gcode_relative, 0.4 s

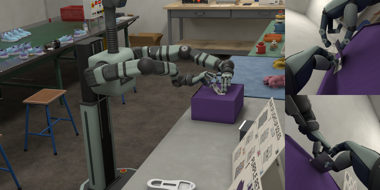R 618 82 171, 87 8 -49, 49 4 87, 24, tips 13 18 104, 20 54 105, 6 54 105, -9 34 55. L 665 85 132, 17 -58 -80, -21 77 -60, 0, tips 13 -40 102, 20 -41 105, 5 -43 106, -9 -34 52. Base. Camera 1275 -1804 843, -47 81 -34, 87 48 -6

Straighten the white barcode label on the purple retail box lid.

T1 G91 G1 X1.3 Y0.5 Z-0.2 A0.0 B0.0 C0.0 S21.6
T1 M100 (thumb) -0.1 1.9 0.7
